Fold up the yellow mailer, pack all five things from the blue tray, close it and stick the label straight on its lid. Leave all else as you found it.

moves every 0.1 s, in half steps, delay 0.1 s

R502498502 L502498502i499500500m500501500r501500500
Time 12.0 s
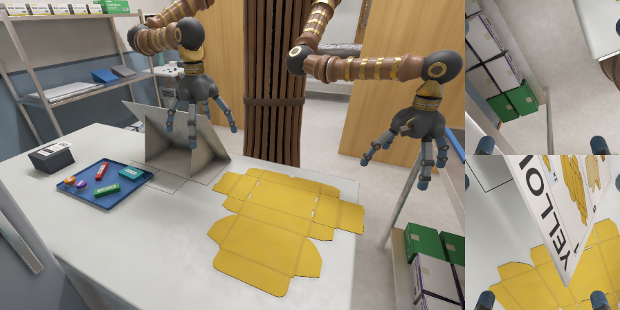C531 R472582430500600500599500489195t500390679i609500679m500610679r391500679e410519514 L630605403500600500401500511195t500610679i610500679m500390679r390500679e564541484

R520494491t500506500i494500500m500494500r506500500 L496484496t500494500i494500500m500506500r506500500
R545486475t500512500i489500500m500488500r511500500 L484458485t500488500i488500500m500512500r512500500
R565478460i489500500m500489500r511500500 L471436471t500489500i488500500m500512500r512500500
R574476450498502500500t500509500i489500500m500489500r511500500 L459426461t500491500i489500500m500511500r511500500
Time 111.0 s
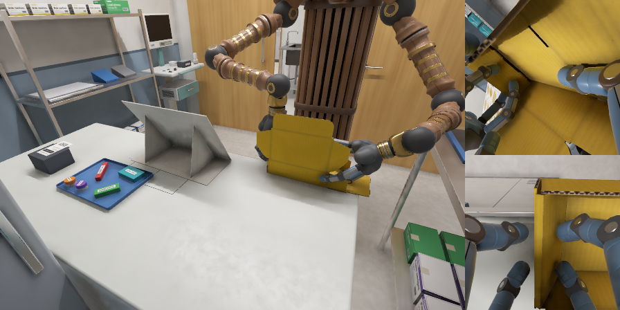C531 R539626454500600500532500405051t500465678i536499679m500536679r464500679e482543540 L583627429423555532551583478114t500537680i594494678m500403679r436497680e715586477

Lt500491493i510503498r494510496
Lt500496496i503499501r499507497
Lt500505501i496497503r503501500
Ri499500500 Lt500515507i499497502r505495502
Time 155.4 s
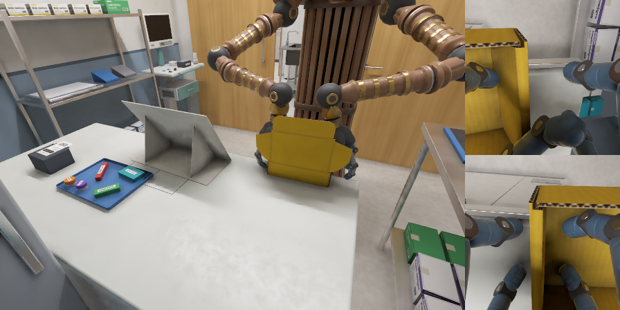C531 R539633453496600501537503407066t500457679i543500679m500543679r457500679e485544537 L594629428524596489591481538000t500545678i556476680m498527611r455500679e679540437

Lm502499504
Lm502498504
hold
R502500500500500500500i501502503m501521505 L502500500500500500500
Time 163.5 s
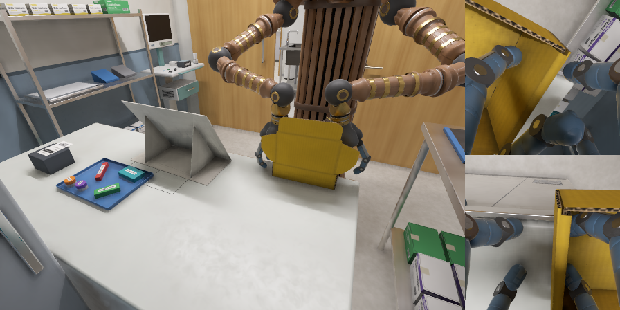C531 R539633452495600502535504407065t500457679i543498678m501541678r457500679e486545536 L598626427521597492565492576000t500545678i555510689m500526613r455501677e686545439

Ri519484505m492523506 L516500492
Ri519485506m492524506
L512504494
hold
Ri519486506m492525506
L508506496
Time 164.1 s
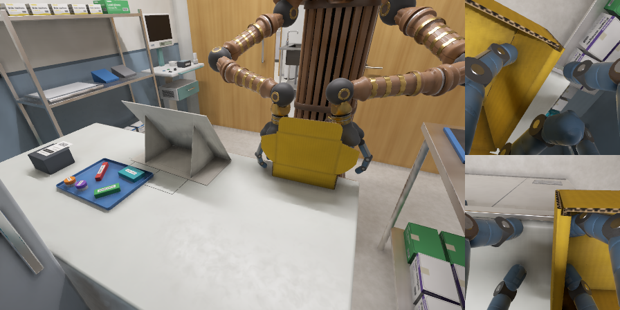C531 R540633453496600503535504407065t500457679i543498679m501542678r457500679e486545536 L599625427522597491565492576000t500545678i559508689m500526613r455501677e687544439

Rm491525506 L498510500
Ri520487505 L488514504
L482516507
Rm492525506 L482518507
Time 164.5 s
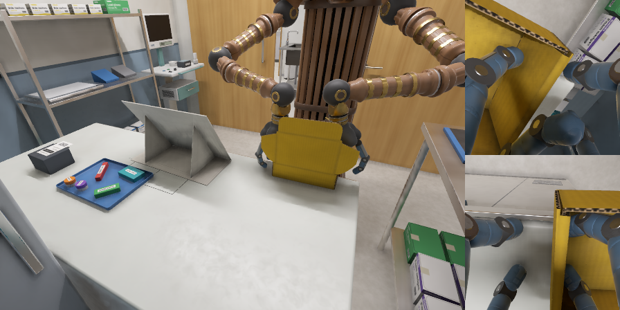C531 R540633453495600503536504407065t500457679i542498679m500542679r457500679e486545536 L597626428522597491565492576000t500545678i553510689m500526613r455501677e684545439

Ri521488505 L486522504
L492524502
Ri521489505
L500510500t500498500
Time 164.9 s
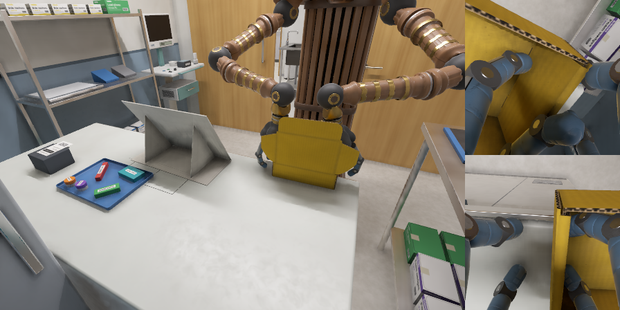C531 R540633453495600502536504407066t500457679i543498679m500543679r457500679e486545536 L594629429523597491565491575000t500546678i541512686m500526613r455501677e680546440

Ri521490505 Lt500496500
Lt500495500
L502508498t500494500
Ri521491505 L508504496t500494499
Rm493524505 L514500494
L518496491e508488496
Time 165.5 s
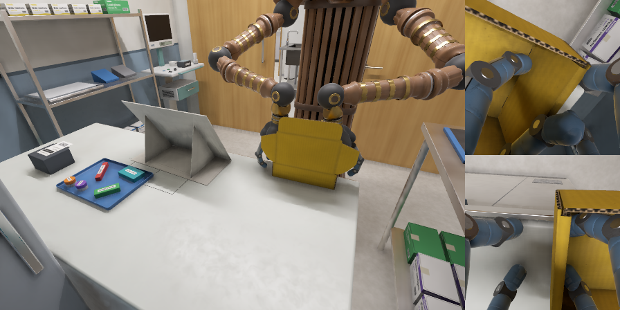C531 R540633453495600502536504407067t500457679i543498679m500543679r457500679e486545536 L594629429523597491565492575000t500542679i542511687m500526613r455501677e681547440

Ri520492505 L518494489t500508500
L520494489t500507501
L520494491t500505501
hold
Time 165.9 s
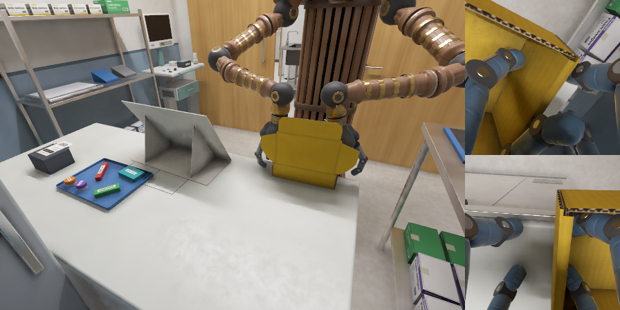C531 R539633453495600502536504407067t500457679i544499679m501544679r457500679e486545536 L597628428523597491565492576000t500545679i551509689m500526613r455501677e684545439

Ri519492505m492522505
hold
R500500500500500500500 L500500500500500500500
Rm491521505
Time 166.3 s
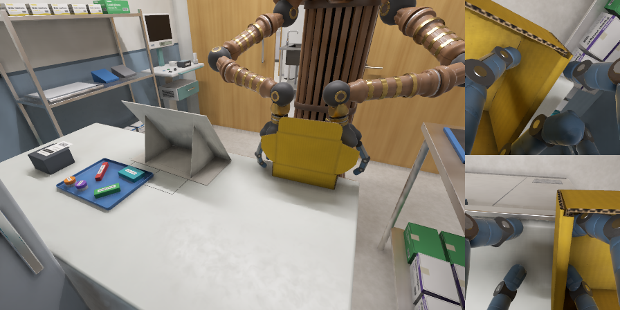C531 R539633453495600502536503407067t500457679i544499679m501544679r457500679e485545536 L598627427523597491565492576000t500545679i554508689m500526613r455501677e685545439

Ri509495502m497508502
Ri500497500m499497499
Ri497498500m500493499
R500518506504500508500i494499499m501490498 L508498500
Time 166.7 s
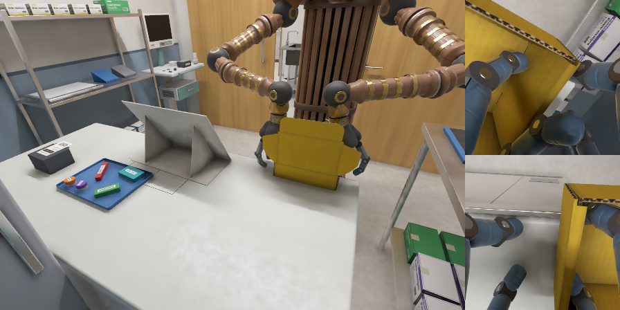C531 R539632452497600501536502407083t500457679i558495683m494560683r457500679e485545538 L597627427522597491564492576000t500545679i545510688m500526613r455501677e685545439

R498538510506498512500i492500498m502488497 L516496494498502496500
R494552514506498516500i490500498m502487497 L520496489
R492552516i488501498m503485497 L516498492
Ri486502499m505483497
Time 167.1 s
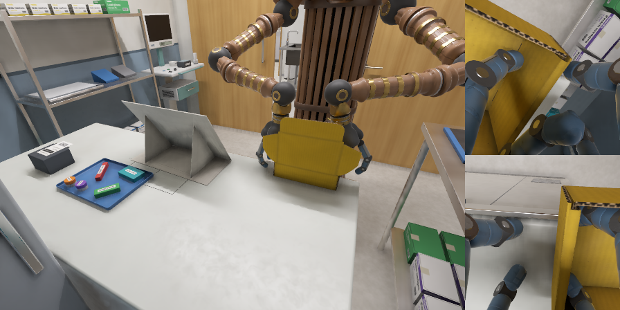C531 R540632452495600502536503407080t500457679i556495681m492556681r457500679e486545536 L599626427523597490565492576000t500545679i550508689m500526613r455501677e686544439

Ri484503499m507482498
R488548512i482504499m508481498
Ri480504499m509482498
Ri478505498m510481498 L506502496
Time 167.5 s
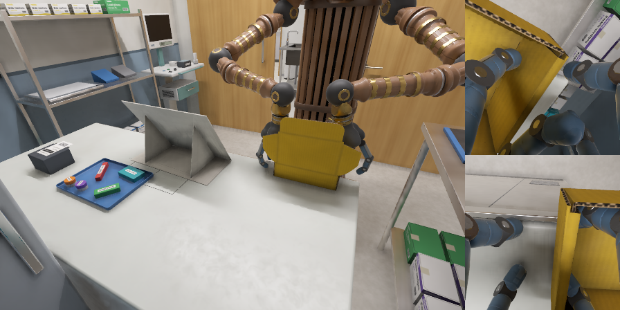C531 R541633452497600502536503407073t500457679i554495679m492550679r457500679e486546536 L600626426523597490565492576000t500545679i553507689m500526613r455501677e687544439

Ri476506498m511481497 L500506496498504496500
Ri475507497m511483497 L492512496500510496500
Ri475507497m512484497 L488518498500514496500
Ri476507496 L490522498500512496500
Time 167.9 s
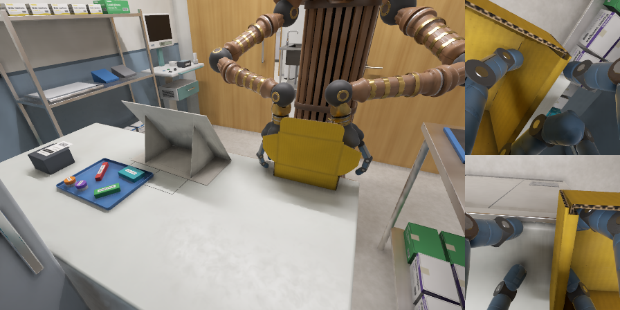C531 R541633452497600503537504407067t500457679i550496679m497543678r457500679e486546536 L599627426523597490566492575000t500545679i551508689m500526613r455501677e685544439

Ri477506497m505492499 L498520496
Ri478506497m503496499 L510510492
Rm503499500 L518502487
Rm498501501 L522500487
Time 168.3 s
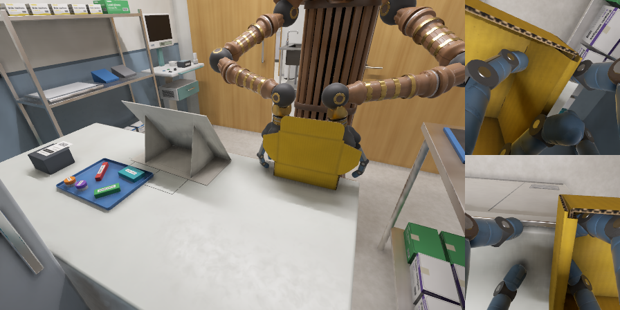C531 R542634453497600504537505407057t500457679i544500678m507533676r457500679e487546536 L597629426523597490570491570000t500545679i546511687m500526613r455501677e684545439

Rm496503502 L524498487
Ri480504498m495504502 L524498487e514486496
Rm494506503 L522496485
Ri481503498m494508503 L522496487
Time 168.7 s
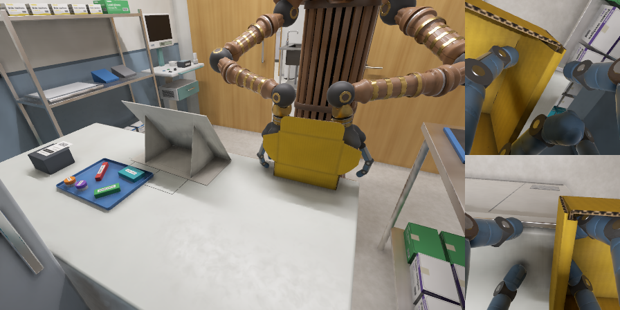C531 R542634454497600505537506407057t500457679i542501678m507534676r457500679e487546536 L600627425522597490570491571000t500545679i558507689m500526613r455501677e687543439

Rm496509504 L520496489
Ri482502498m495511504
Ri484501499m494512505
Ri487499500m493513505
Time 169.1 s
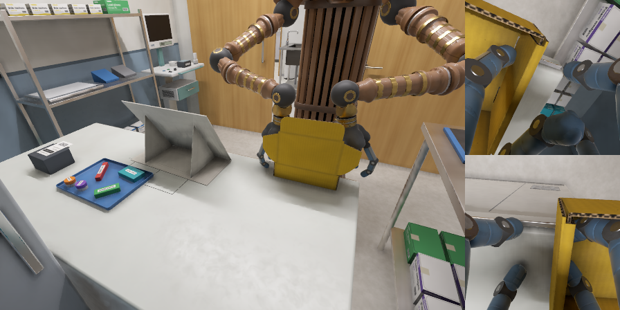C531 R542634454497600505537506407058t500457679i539503678m506535676r457500679e487546535 L603626424522597489570492571000t500545679i559506690m500526613r455501677e689542439

Ri489498500m493514505
Ri491497500m492515505 L502502498500504498500
Ri492496501m491517506 L490504500502506500500
Ri494496501m490518506 L482504505502506502500
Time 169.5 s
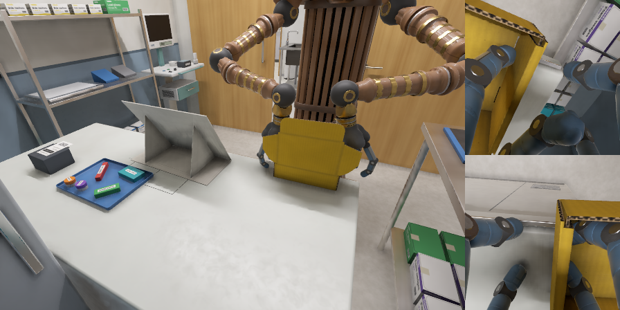C531 R542634453497600505537506407060t500457679i537505677m505537676r457500679e487546535 L602627424522597489571492570000t500545679i558506690m500526613r455501677e689542439

Ri495495501m489519506 L478504507502506502500
Ri496494502m488521506 L478506507504506502500
Ri498493502m487522506 L484512504502504502500
Ri499492502m487523506 L490516502
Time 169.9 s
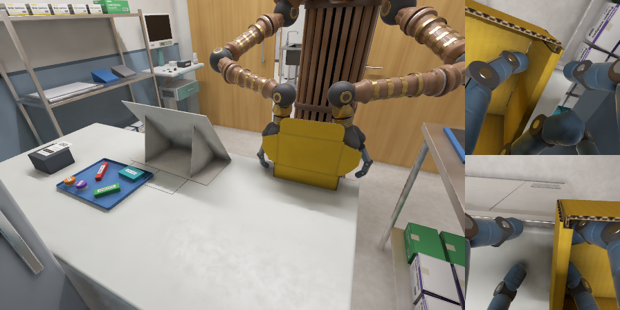C531 R542634453496600504537505407060t500457679i536504677m504537676r457500679e487546536 L599628425520598491573491568000t500545679i543511687m500526613r455501677e687544439

Ri500492503m486524507 L494518500500502502500
Ri502491503m486524507 L496520500
Ri502490503m486525507 L498522500
Ri504489503m485526507 L498524500500500498500m501500502
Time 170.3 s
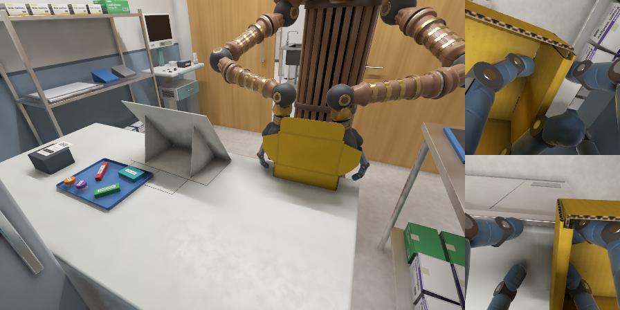C531 R541634453496600503537505407062t500457679i537504677m502539677r457500679e487546536 L597630425518598491574492566000t500545679i537513685m500526612r455501677e686545440

Ri504488503m485526507 Lm502499505
Ri505487504m484527507 L502522500m503498509
Ri506487504m484528507 Lm504497512
Ri507486504m484529507 Lm505495515
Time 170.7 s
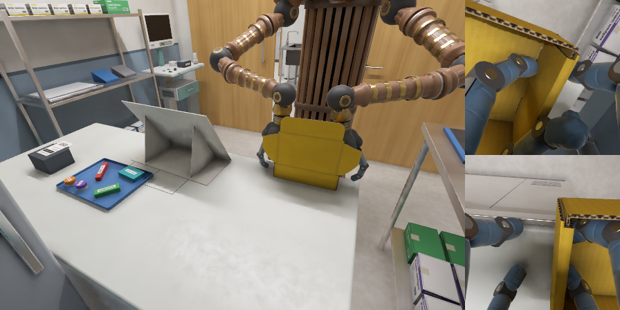C531 R541633453496600503537504407063t500457679i538504677m502539677r457500679e487546536 L596631425517598493574492567000t500545679i535514685m499527610r455501677e686546440

Ri508485504m483529507
R486540506i509485504m483530507 L500520502
R494534506i510484504 L500518502
R500528504m483531506e519496473 L500514502e490494496
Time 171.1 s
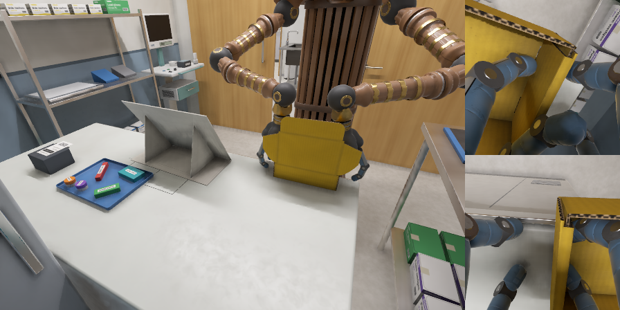C531 R541633453495600502537504407063t500457679i539503677m502540677r457500679e487546536 L597631425517598493574492567000t500545679i537514685m501528612r455501677e687546440

R506524504i512484504m484531506 L500510502
R500522496i513485504 L494510490
R487522478i515487504m489530506 L481510471498502496500m498497501
R477522463506502508500i515489504m490529505 L473510455m496495501
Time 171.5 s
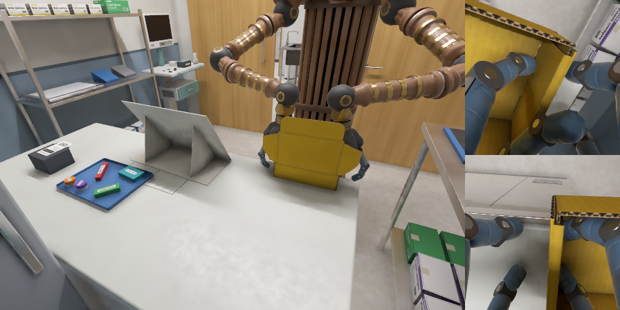C531 R542633452493600502536505407066t500457679i538497678m493543678r457500679e488545534 L596630424518598492574492566000t500545679i538515686m502528613r455501677e686545439

R469526455i512491503m497526505 L470510447498502498500m494494502
R471526457504502506500i510497502m501522504 L472510447498504498500m495495505
R469526455i506502502m502522504e529494463 L474508447m497496508e456488495
R471528453506504506500i503505502m502518503 L474508447498502498500m501498510e458486495
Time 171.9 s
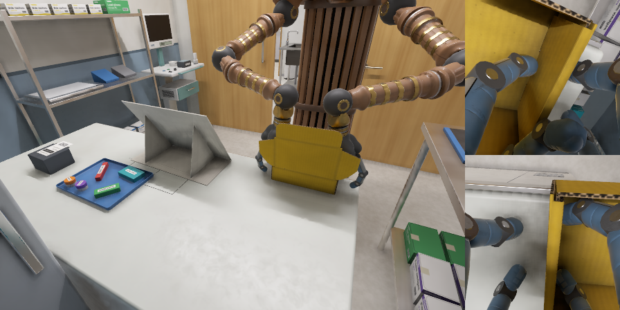C531 R538632443492600502535505407073t500457679i549487680m489550681r457500679e491544529 L590631414518598492576491565002t500545679i535514685m497524610r455501677e678543438

R477528459506504506500i502505502m505511503 L476510451m505504502e458490497
R481528473i500506501m506509502 L481510467498502500500m506505499
R488528488i498508501m506508502 L490510484m505506499
Ri497510501m506507502 Lm506504501
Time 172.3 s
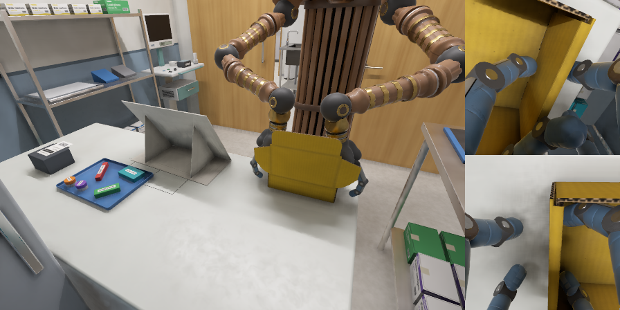C531 R533632434492600502534505406076t500457679i550488680m491552682r457500679e494541524 L586630404519598491576491564000t500545679i536515685m499527611r455501677e671540437

Ri495510501m508504502 Lm505500504
Ri495510500m509502501 Lm503495507
Ri493511500m510500501 Li509498500m499493505
Ri493512499m511498500 Li508493500m495493504
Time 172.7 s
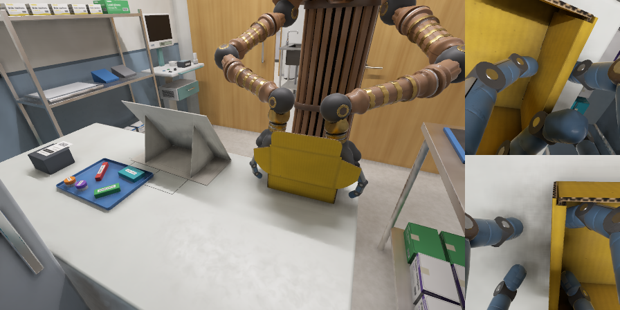C531 R533632433492600501534504406076t500457679i549491680m492553681r457500679e494541524 L585631404518598491577492564000t500545679i535514685m504530610r455501677e671540437

R498528502i494509500m512496500 Li508490500m495493504
Ri496508500m509495500 Li508488500m494494507
Rm510494499 Li508489499m494495511
Rm511494499 Li510494500m496496514
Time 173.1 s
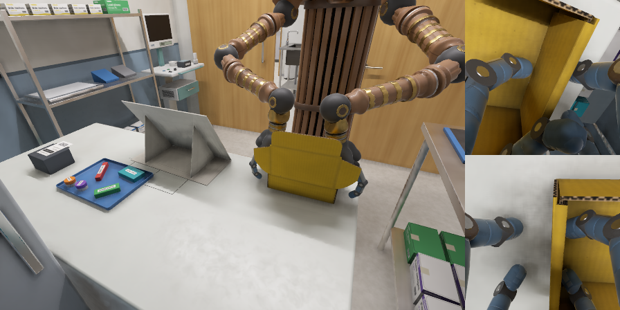C531 R532633433491600500534503406073t500457679i541501679m496550680r457500679e494542525 L585631404518598490577492564001t500545679i539508683m499524608r455501677e671540437

Rm511494499
Ri502502501m510494500 Li519511502m505502503
Li519514502m506503502
Ri504501502m506497501 Li519514502m506504501
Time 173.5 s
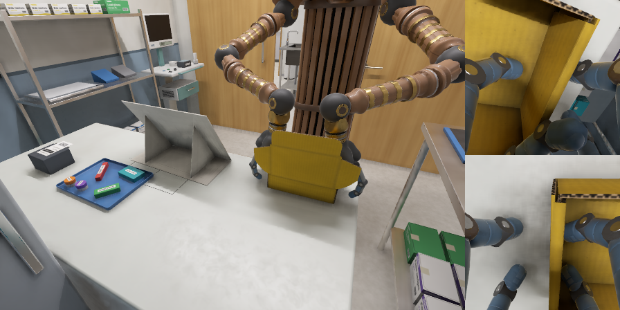C531 R532633433491600502533504406067t500457679i539503678m502544678r457500679e494542524 L585630403518598489577493564001t500545679i546503683m496525613r455501677e671540437

Ri504501502m505498501 Li519514500m506504501
Ri505500502m503499501 Li519513500m505501502
Li520509500m503498503
Ri506500503m501501502 L502504510
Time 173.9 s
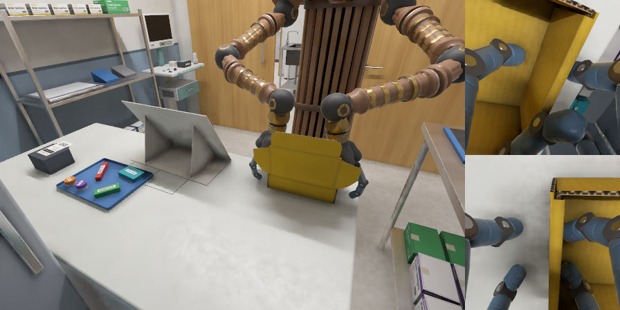C531 R532633432492600503533505406064t500457679i540502678m504541678r457500679e495541523 L585630403518598490577493564000t500545679i555517682m503530612r455501677e671540437

R504518506i507499503 L502494514
R502518502506502504500m500502502 L503472518502502502500i501488503m496497501
R498518496i508499503m499503502 L503442520506508510500i494487503m494496500
R494516492506504504500i509500504 L507424518508510514500i493486501m494498499r500499501e542478493
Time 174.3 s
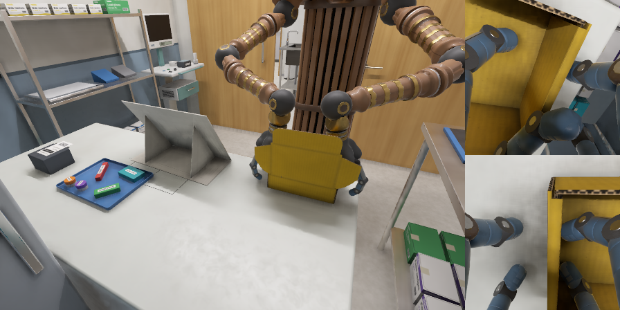C531 R532633432492600503533505406062t500457679i539500678m504539678r457500679e495541523 L585628405517598491577492563000t500545679i569520683m503527614r455501677e673540437

R492518486506506504500i509500504m497506502 L506432516510508514500i501491498m499500500e538476493
R492518490i509500504 L502460510i507493498e520488497
Rm496508502 Li507495497m502501500e502498500
Ri510500504m495508502 Li503497498
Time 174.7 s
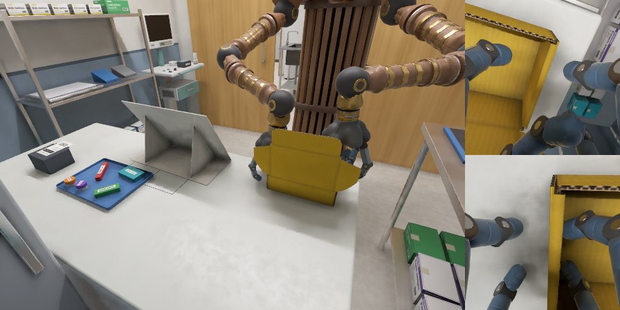C531 R532633430492600503531506405062t500457679i541500678m505538678r457500679e497541521 L586614408508600495581496558000t500545679i565504683m499525614r455501678e682536436

Rm494509502 L498502500500500500500i500498498
Rm493510502 Li498499498
R500500502500500500500i511499504m492511502 Li497499498
hold
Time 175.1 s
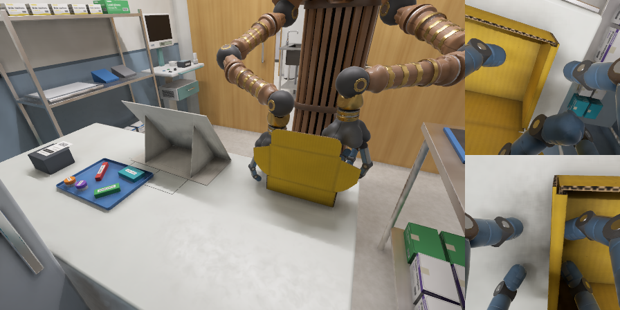C531 R532633430492600503531506405062t500457679i541501678m504539678r457500679e497541521 L586615408508600496581496558000t500545679i567501681m500526613r455501678e682536436

Ri510498503m494508501 L500498502
Ri507497502m496504500 Li500500499
Rm497503500
Rm498502500
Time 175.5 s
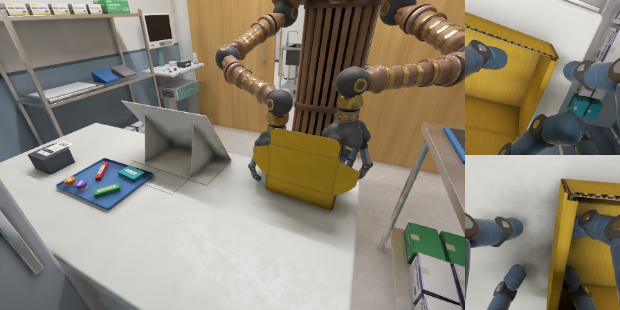C531 R531632429493600503532505405070t500457679i545502680m498547680r457500679e496541522 L586615408508600496581496558000t500545679i565500679m500526613r455501678e682536436

R498508500502502502500i506496501m500501500 L498496502
R496514496504504504500m500500499 L498490504502500502500
R496516498504504504500i505496501m501499499 L498490504
Ri504497501m500499499 L500496502502502502500
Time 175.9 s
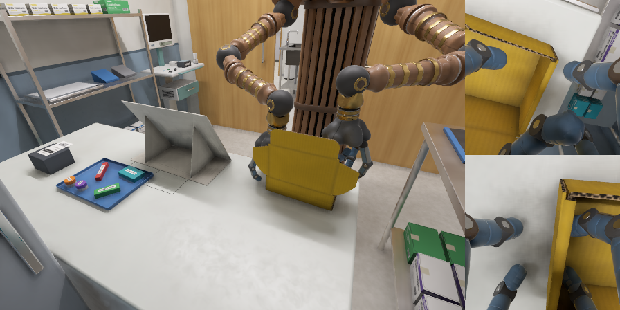C531 R531632429493600503531505405070t500457679i545501680m497547680r457500679e497541521 L586614408507600496581496558000t500545679i565500679m500526613r455501678e682535436

R496514502i503497502m501499500
L500502502500500500500
Ri502498502m500499500
Rt500498500i504498502m500502500r498500500 L500498502t500501500i490500501m500496511r499499501
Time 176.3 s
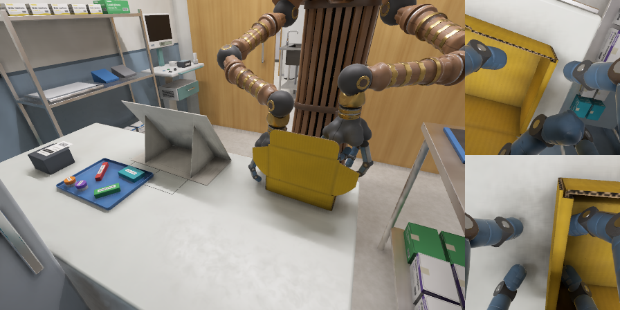C531 R532633429493600503530505405067t500457679i545499679m500544679r457500679e497541521 L586613409506600497582497558000t500545679i565500679m500526613r455501678e683535436

R500502506500502500500t500494500i509499502m499508501r494500500 L510484510502516502500t500507500i487500500m500456554r493499501
R508488508498500494500i510499502m499509501 L527466519504538508500t500509500i491500500m500429562r490500500
R514468510496498492500i511499502m499509501 L555462520504548508500r492500500e574484504
R514450512496498494500i502501500m500503500 L583468517504550506500m500450521e590482509
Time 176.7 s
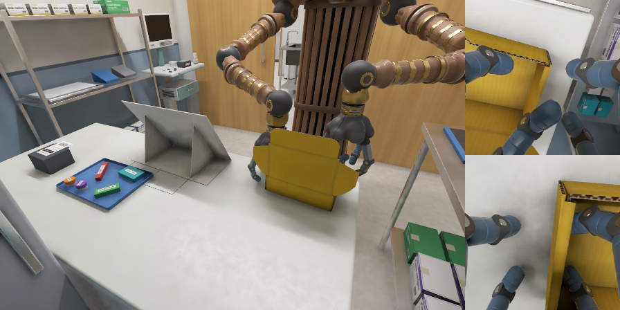C531 R532632429496600503530504405076t500452679i550498680m500548679r453500679e496542523 L588610410503600498589498546035t500551679i555500679m500497658r450500679e688534436

R510430516i496502499m500499500 L604478511504546504500m500475506e599484517
R509416520500500498500 L618488502504540502500r499500500e603488525
R507408534i496501499e472460511 L624496498502538500500e603490533
R504408554i498500499e463460525 L624500498502536498500e599490537
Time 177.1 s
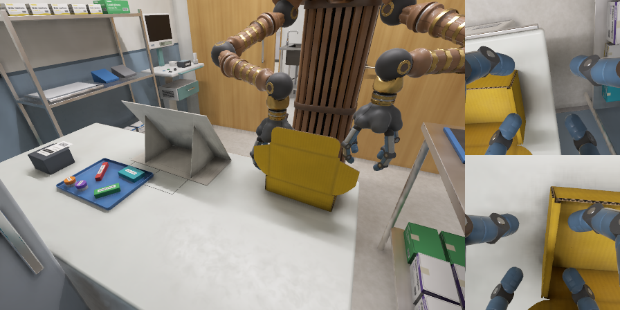C531 R535618432498600500531500405079t500451679i551500680m499550679r451500679e490537526 L609605412499600499599501513087t500554679i555500679m500447679r446500679e711530440

R496404568502502500500e459462535 L622496498502536498500e593484539
R486406576502506498500e457466541 L620496498502536498500e589482543
R468406573502514498500e456466549 L602496499500530498500e571484540
R444408564502524498500e456464553 L576498500500522498500e549490530
